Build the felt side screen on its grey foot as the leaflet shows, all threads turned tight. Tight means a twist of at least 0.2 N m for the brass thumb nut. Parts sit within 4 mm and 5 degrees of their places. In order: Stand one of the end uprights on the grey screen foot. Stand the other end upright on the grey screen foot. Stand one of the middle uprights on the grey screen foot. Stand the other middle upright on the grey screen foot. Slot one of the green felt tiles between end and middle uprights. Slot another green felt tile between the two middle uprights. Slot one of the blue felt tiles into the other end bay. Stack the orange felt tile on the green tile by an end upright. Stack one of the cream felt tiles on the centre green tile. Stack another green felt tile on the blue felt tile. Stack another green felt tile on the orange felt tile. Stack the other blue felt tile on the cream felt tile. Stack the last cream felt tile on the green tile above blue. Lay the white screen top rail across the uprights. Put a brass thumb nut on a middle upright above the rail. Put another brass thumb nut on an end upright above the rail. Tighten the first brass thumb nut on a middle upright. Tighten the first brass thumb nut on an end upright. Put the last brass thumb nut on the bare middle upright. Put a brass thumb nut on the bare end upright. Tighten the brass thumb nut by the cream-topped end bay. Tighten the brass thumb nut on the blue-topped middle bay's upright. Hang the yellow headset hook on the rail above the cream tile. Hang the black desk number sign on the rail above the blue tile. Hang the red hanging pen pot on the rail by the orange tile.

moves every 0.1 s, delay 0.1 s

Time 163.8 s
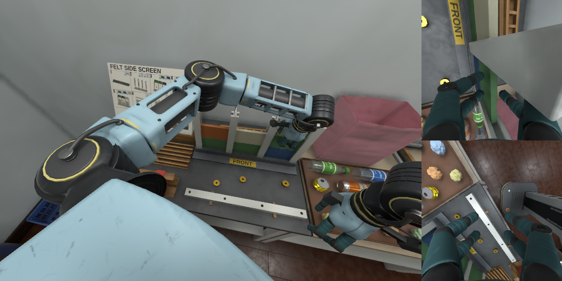C552 R572604266500600500437500423043t518471631i519529631m481529631r481471631e617547205 L573612343506593536518463591024t519521631i519480630m481479631r481521631e494549329 E541552

L494477462485499503500t500497499i500504499m500505499r500495499
L490485452480499504500t500500501i500499501m500499501r500501501
L479493451479499504500
L465498457480499504500m500499500
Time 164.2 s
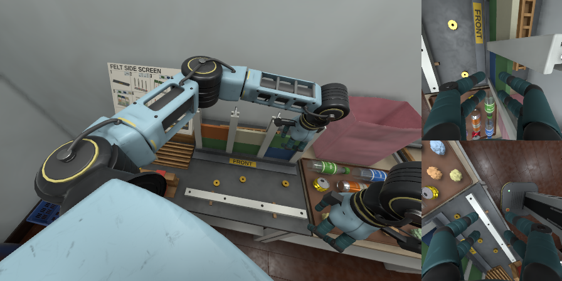C552 R572604266500600500437500423043t518471631i519529631m481529631r481471631e617547205 L570607329503598518518481597022t519519631i519481631m481481631r481519631e493548330 E541552

L449502475485499503500r500501500
L437505493
L431507505495500501500
L428507510497500501500
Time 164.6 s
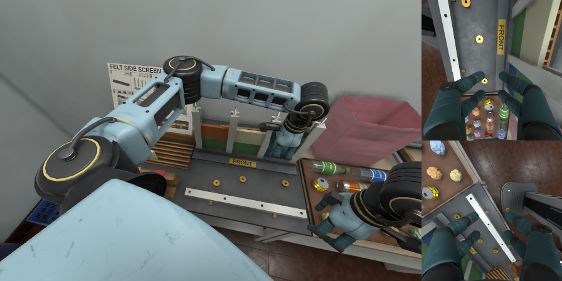C552 R572604266500600500437500423043t518471631i519529631m481529631r481471631e617547205 L553608323502600506517494598023t519519632i519480631m481481631r481520631e477549337 E541552

L428508511
L428508512e430499506
L428508512498500502500
L428507512
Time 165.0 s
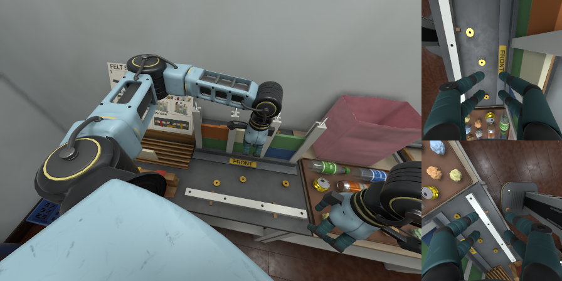C552 R572604266500600500437500423043t518471631i519529631m481529631r481471631e618547205 L530610327502600504517495598023t519519632i519480631m481481631r481520631e454549339 E541552

L427507511
L428508511498500501500
L428508511
L428508512
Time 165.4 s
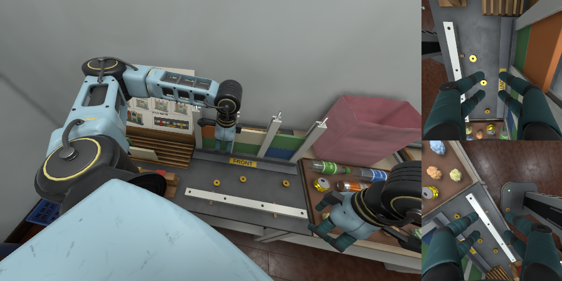C552 R572604266500600500437500423043t518471631i519529631m481529631r481471631e618547205 L506612331501600502517497598023t519519632i519480631m481481631r481520631e429550333 E541552

L428507512499500502500
L428507511
L428507511
L428508512499500501500
